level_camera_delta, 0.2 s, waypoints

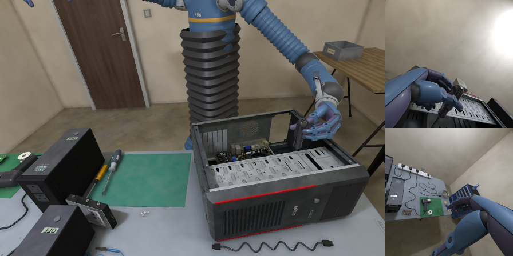R -557 -28 947, 0 100 1, -76 0 -65, 116, tips 15 -27 139, 23 111 142, 6 111 142, -11 112 137. L 283 359 494, -91 21 -35, -33 9 94, 29, tips 16 -21 145, 24 -66 142, 7 -65 142, -9 -36 58. Camera 598, -5 55 83, 100 9 0

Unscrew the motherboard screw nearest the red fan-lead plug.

R500500500500500500500 L499504502501476501484t499485500i498510497m499509496r500500500
